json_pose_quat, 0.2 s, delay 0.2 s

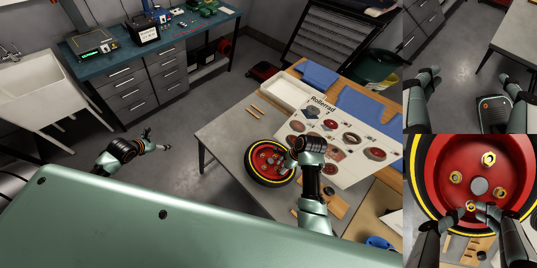R 430 -299 102, 0 0 -100, 97 -26 0, 18, tips 0 -18 145, 12 17 146, -12 18 146. L 401 300 151, 61 -11 -79, -18 -98 0, 107, tips 0 63 145, 12 -61 147, -12 -62 147. Base. Camera 116 16 797, 50 12 -86, 23 -97 0
{"right": {"position": [0.430, -0.299, 0.102], "rotation": [0.002, 0.794, 0.608, 0.001], "gripper": 0.018, "thumb": [0.000, -0.018, 0.145], "index": [0.012, 0.017, 0.146], "middle": [-0.012, 0.018, 0.146]}, "left": {"position": [0.401, 0.300, 0.151], "rotation": [0.029, 0.942, -0.083, 0.324], "gripper": 0.107, "thumb": [0.000, 0.063, 0.145], "index": [0.012, -0.061, 0.147], "middle": [-0.012, -0.062, 0.147]}, "base": [0.000, 0.000, 0.000]}

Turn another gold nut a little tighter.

{"right": {"position": [0.430, -0.299, 0.087], "rotation": [0.000, 0.795, 0.607, 0.000], "index": [0.012, 0.018, 0.147]}, "left": {"position": [0.403, 0.300, 0.151], "rotation": [0.030, 0.942, -0.083, 0.323], "middle": [-0.012, -0.062, 0.146]}}
